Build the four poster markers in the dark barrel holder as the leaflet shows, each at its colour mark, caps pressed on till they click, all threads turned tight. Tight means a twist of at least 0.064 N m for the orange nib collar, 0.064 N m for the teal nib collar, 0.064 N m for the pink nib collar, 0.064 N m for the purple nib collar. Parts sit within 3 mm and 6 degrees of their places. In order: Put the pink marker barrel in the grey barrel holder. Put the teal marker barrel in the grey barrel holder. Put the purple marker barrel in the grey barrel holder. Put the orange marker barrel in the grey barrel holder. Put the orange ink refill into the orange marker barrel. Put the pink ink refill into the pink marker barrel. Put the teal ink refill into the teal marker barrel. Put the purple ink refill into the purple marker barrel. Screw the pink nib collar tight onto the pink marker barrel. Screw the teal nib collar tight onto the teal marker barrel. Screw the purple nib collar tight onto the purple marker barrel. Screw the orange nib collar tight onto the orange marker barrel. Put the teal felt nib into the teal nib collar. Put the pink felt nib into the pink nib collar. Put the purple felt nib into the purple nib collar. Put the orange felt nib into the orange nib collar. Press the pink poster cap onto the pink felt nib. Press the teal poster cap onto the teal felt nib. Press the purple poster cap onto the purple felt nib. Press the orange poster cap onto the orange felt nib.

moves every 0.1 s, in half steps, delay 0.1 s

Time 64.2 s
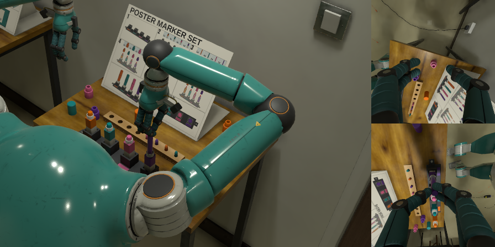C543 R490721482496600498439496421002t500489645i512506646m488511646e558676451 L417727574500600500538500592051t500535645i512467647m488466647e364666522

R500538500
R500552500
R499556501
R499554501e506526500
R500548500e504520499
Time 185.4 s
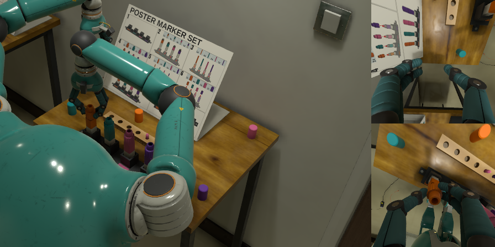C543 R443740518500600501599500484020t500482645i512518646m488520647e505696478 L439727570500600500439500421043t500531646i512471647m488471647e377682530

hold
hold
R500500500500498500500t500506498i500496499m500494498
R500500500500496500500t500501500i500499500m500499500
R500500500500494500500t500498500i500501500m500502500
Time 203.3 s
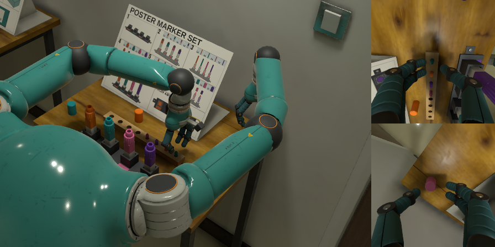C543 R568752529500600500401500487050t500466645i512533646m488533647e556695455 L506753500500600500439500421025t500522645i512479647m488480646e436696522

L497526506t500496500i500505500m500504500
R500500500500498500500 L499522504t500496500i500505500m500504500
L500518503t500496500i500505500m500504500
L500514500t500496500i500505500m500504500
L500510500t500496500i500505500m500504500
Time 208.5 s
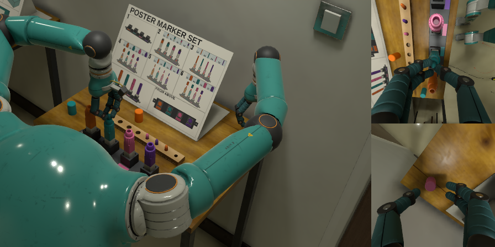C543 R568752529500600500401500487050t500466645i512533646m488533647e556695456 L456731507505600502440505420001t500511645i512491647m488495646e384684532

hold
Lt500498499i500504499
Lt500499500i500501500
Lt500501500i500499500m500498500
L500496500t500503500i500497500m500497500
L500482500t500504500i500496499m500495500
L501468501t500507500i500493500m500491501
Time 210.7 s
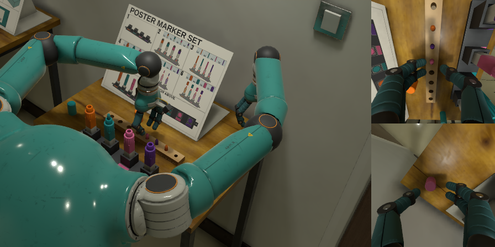C543 R568752529500600500401500487050t500466645i512533646m488533647e556695456 L484752516499600500438500421026t500522646i512479647m488479647e412696531

L497514509t500495500i500506500m500505500
L493528513
L493532510499500499500t500495500i500506500m500505500
L497530506t500495500i500506500m500505500
L500524503t500495500i500506500m500505500
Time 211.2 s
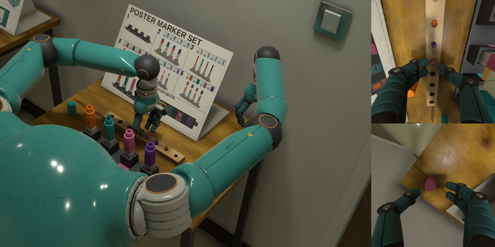C543 R568752529500600500401500487050t500466645i512533646m488533647e556695456 L483757518500600500438500421017t500518646i512484647m488483647e410699531

L500514500t500495500i500506500m500505500
L500506500t500495500i500506499m500505500
Lt500495500i500506499m500505500
Lt500499500i500501500m500505500
Lm500505500
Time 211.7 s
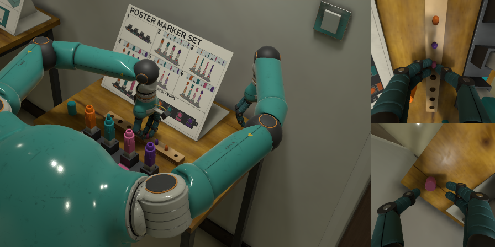C543 R568752529500600500401500487050t500466645i512533646m488533647e556695456 L483760518500600500438500421004t500512646i512490647m488490647e410701531

Lt500496498i500504498m500501499
Lt500493497i500506497m500502498
Li500506498
L500502500
Lt500495498
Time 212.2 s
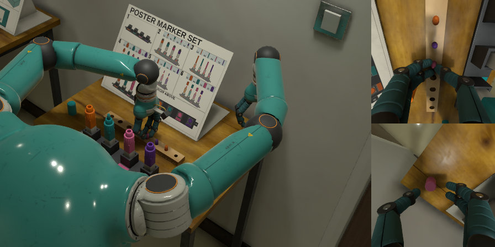C543 R568752529500600500401500487050t500466645i512533646m488533647e556695456 L483761519500600500438500421000t500510645i512490647m488495645e410701531

hold
L500500500
L500486500
L499468499
L497446494
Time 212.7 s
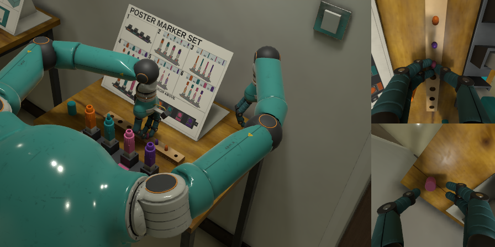C543 R568752529500600500401500487050t500466645i512533646m488533647e556695456 L483759519500600500438500421000t500510645i512490647m488495645e410700531

L496428490t500496499i500507497
L488414475501498499500
L480408458501498496500
L471410447
L467420442501500499500
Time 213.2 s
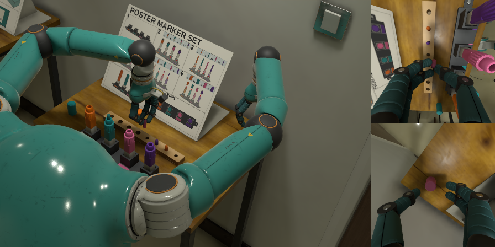C543 R568752529500600500401500487050t500466645i512533646m488533647e556695456 L480739513502600501439502421000t500510646i512490647m488495645e408690532

L467442440501500499500
L468462438500500497500e490470499
L475486448
L483504463
L493508479
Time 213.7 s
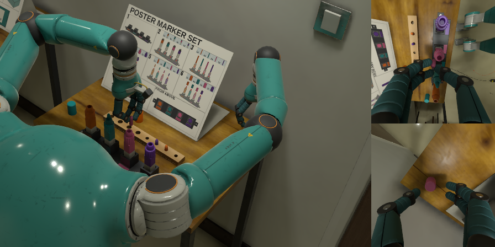C543 R568752529500600500401500487050t500466645i512533646m488533647e556695456 L472725497505600502439505421000t500510646i512490647m488495645e406681532

hold
hold
hold
L501502501
L501504504
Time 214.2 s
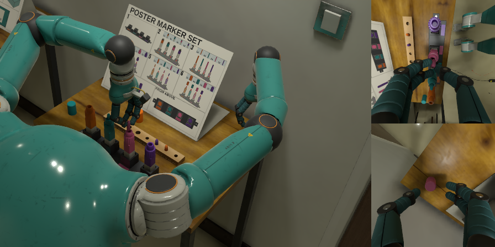C543 R568752529500600500401500487050t500466645i512533646m488533647e556695456 L471726494505600502439504421000t500510646i512490647m488495645e406682532

L501508504
L500510503
L500510500
L500506500
hold
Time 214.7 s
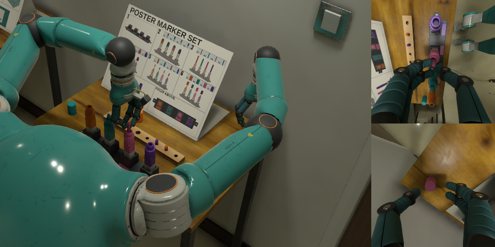C543 R568752529500600500401500487050t500466645i512533646m488533647e556695456 L471728495505600502439504421000t500510646i512490647m488495645e406683532

L500502500
hold
hold
L500502500
L500508500
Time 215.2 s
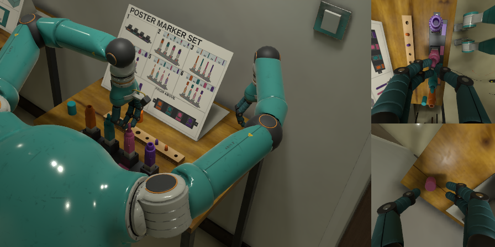C543 R568752529500600500401500487050t500466645i512533646m488533647e556695456 L471729495505600502439504421000t500510646i512490647m488495645e406683532

L500512500
L500512500
L500510500
L500506500
hold
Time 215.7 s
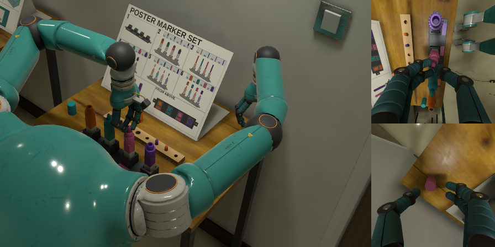C543 R568752529500600500401500487050t500466645i512533646m488533647e556695456 L471731495505600502439504421000t500510646i512490647m488495645e406685532

hold
Lt500498499i500505498
Lt500499500i500501500
Lt500501500i500499500m500499500
L500496500t500503500i500497500m500497500
L500482500t500504499i500496499m500495500
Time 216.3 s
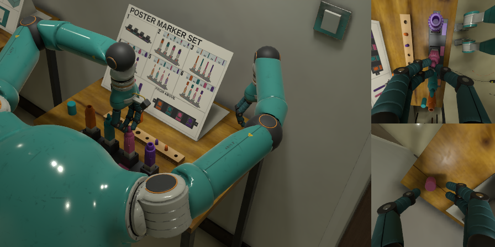C543 R568752529500600500401500487050t500466645i512533646m488533647e556695456 L471731495505600502439504421002t500511646i512489648m488495645e406685532

L501468501t500506500i500494500m500493501
L511460508t500510500i500491499m500488501
L527460518500498503500t500508500m500489501
L553488538m500492501
L570528552499500504500i500498500
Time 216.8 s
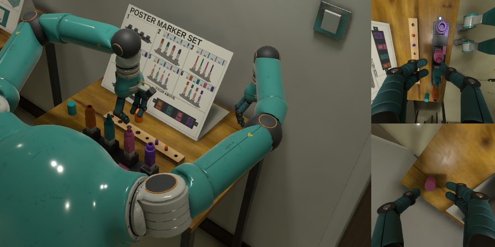C543 R568752529500600500401500487050t500466645i512533646m488533647e556695456 L476723498504600502440504420023t500522646i512480646m488482646e409680531

L564566552
L553590543500502503500m500499500e532544495
L534596531m500499500e520544497
L523592520500500500500
L514572511
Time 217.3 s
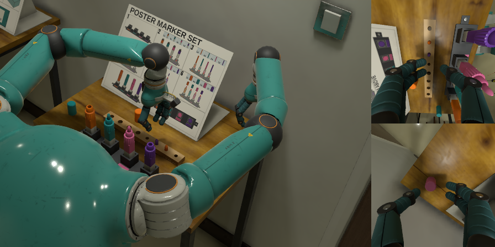C543 R568752529500600500401500487050t500466645i512533646m488533647e556695456 L490743510500600500439500421026t500522645i512479647m488479646e418690530

L509550508
L504526504
L501510501
hold
hold
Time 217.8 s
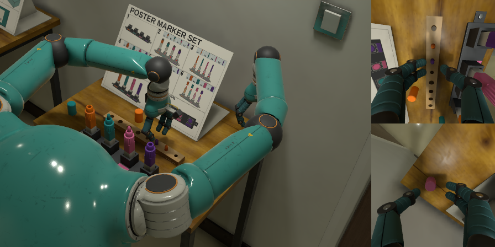C543 R568752529500600500401500487050t500466645i512533646m488533647e556695456 L492752511500600500439500421026t500522645i512479647m488479646e420696529

hold
L497514506t500495500i500505500m500505500
L494526509499500501500
L494532509t500495500i500505500m500505500
L499530504t500495500i500505500m500505500
L500524500t500495500i500505500m500505500
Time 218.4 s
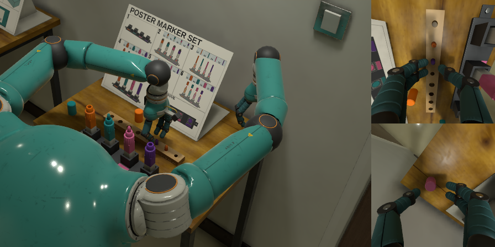C543 R568752529500600500401500487050t500466645i512533646m488533647e556695456 L491757513500600500439500421017t500518645i512483647m488483646e418699529

L500514500t500495500i500505500m500505500
L500506500t500495500i500505500m500505500
Lt500495500i500505500m500505500
Lt500495500i500505500m500505500
Lt500501500i500500499m500505500
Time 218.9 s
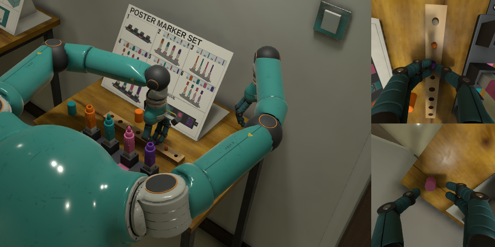C543 R568752529500600500401500487050t500466645i512533646m488533647e556695456 L491760513500600500439500421004t500511646i512489647m488490647e418701529

Lt500498499i500503499m500501500
Lt500494497i500505497m500502498
Lt500494498i500506498
hold
hold
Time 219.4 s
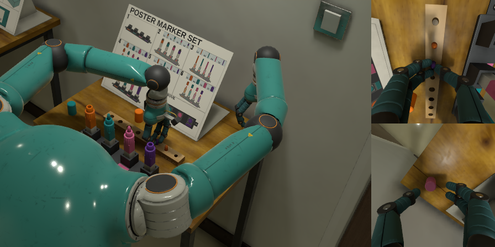C543 R568752529500600500401500487050t500466645i512533646m488533647e556695456 L491761513500600500439500421000t500510645i512490647m488495645e418701529

L500486500
L500468500
L499444496
L498426487501500499500
L497414466503500497500
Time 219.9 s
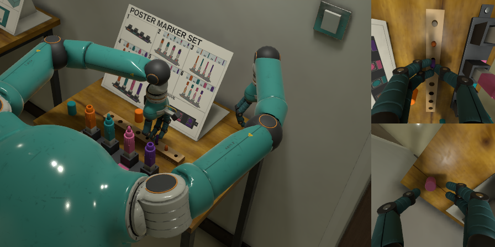C543 R568752529500600500401500487050t500466645i512533646m488533647e556695456 L490754512500600500439500421000t500509645i512489647m488495645e418697530

L494412446501500496500
L492414431501500496500
L489422422
L488442421500500497500
L488462427
